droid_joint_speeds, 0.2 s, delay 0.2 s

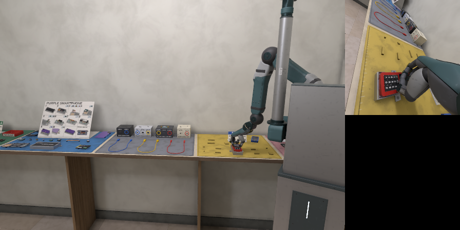R joints -77 45 132 -34 0, 141 429 879, 0 0 -100, 22 98 0, 0, tips 18 42 105, 20 51 106, 6 43 72. Torso joints 743. Base. Camera -1216 -21 1405, 80 56 -22, 57 -82 -1

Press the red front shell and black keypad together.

[0.02, 0.08, -0.03, -0.06, -0.01, 1.00, 0.000, 0.020, -0.020, 0.001, -0.021, -0.020, 0.000, 0.000, -0.007, -0.001, 0.000, 0.000, 0.00]
